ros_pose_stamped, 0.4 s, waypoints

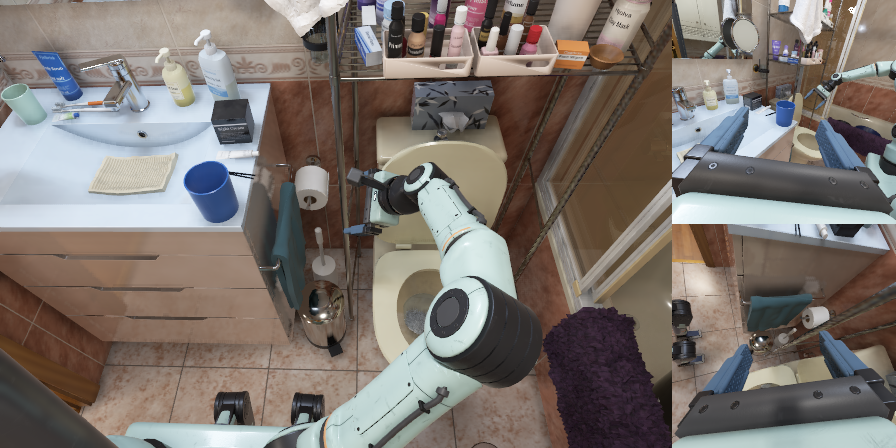R 404 -232 889, 39 56 -73, 90 -10 41, 94. L 229 364 1098, 58 -81 -7, -81 -58 -8, 94. Camera -126 -253 1583, 57 7 -82, 4 -100 -6
right_pose: {position: {x: 0.4044, y: -0.2316, z: 0.8889}, orientation: {x: -0.645, y: -0.670, z: -0.363, w: 0.056}}
right_gripper: {position: 0.0940}
left_pose: {position: {x: 0.2289, y: 0.3640, z: 1.0977}, orientation: {x: 0.636, y: -0.360, z: 0.619, w: 0.286}}
left_gripper: {position: 0.0940}

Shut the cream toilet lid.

right_pose: {position: {x: 0.4825, y: -0.3400, z: 0.8508}, orientation: {x: -0.630, y: -0.691, z: -0.307, w: -0.178}}
left_pose: {position: {x: 0.2291, y: 0.3641, z: 1.0976}, orientation: {x: 0.636, y: -0.360, z: 0.619, w: 0.286}}
